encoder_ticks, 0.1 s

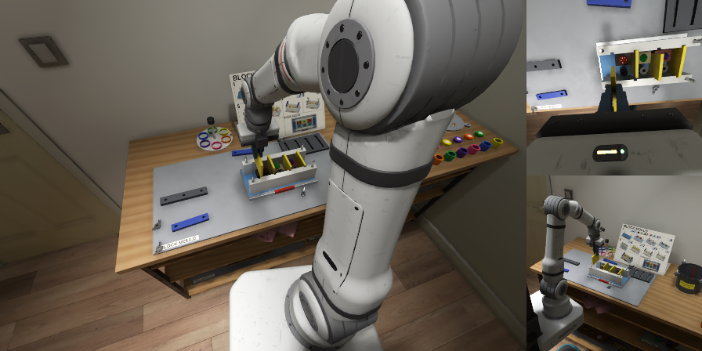R joints -15 9 118 0 47 3, 484 112 194, 9 2 -100, 20 -98 0, 7. Torso joints 452. Base. Camera 0 142 678, 63 -6 -77, -10 -99 0
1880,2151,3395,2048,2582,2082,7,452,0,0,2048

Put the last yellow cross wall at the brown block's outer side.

1880,2151,3394,2047,2583,2082,22,452,0,0,2048
